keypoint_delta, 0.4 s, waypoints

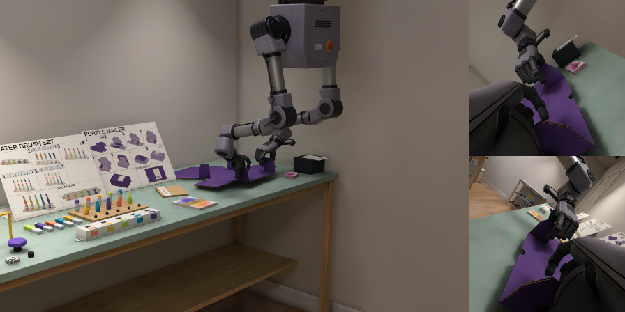R 145 640 2942, -21 95 -23, -64 -31 -70, 27, tips 15 17 109, 23 74 109, 5 44 75, -11 40 66, -27 38 60. L 41 640 2792, 14 95 28, -43 31 -85, 27, tips 15 -17 109, 23 -75 110, 5 -44 75, -11 -40 66, -27 -38 60. Base. Camera 693, 0 19 98, 100 0 0

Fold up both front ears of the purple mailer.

R486507477484495483491492491t501503498i500500500m500500500r500500500l500500500 L516508521511496523506492513t501496499i500500500m500500500r500501500l500500500 B500500500
